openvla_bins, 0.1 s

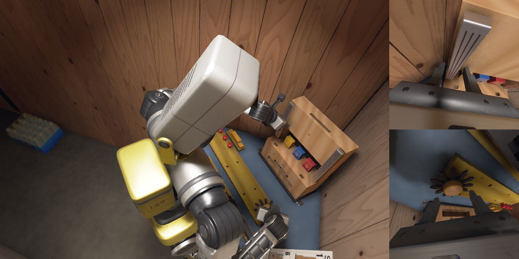R 318 347 951, 21 8 97, -93 -28 22, 69. L 390 -37 981, 70 14 69, 41 72 -56, 44. Base. Camera 1018, -1 -61 -79

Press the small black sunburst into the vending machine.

129 131 135 128 128 128 161 128 128 128 128 128 128 101 128 128 128
